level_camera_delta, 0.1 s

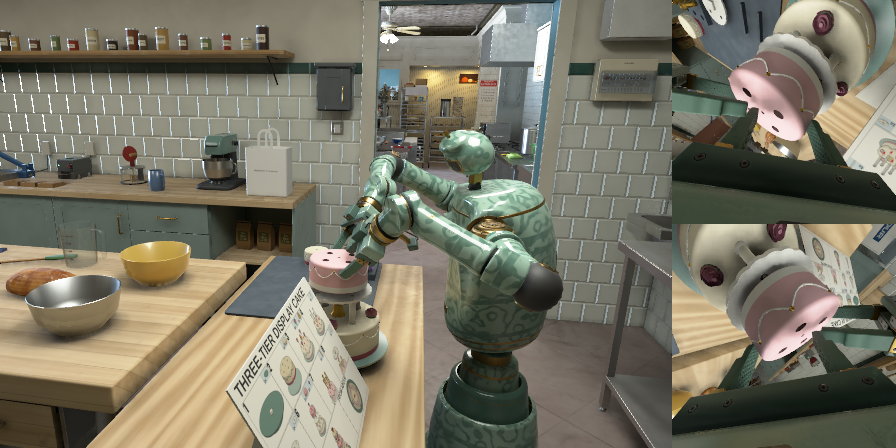R 23 367 1144, -49 61 -63, 48 -41 -77, 76. L 36 367 1049, -53 70 49, -20 46 -87, 69. Base. Camera 637, 0 26 97, 100 -1 0

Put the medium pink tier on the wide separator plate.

R505506492497498499496 L500505506504503501496 B500500500
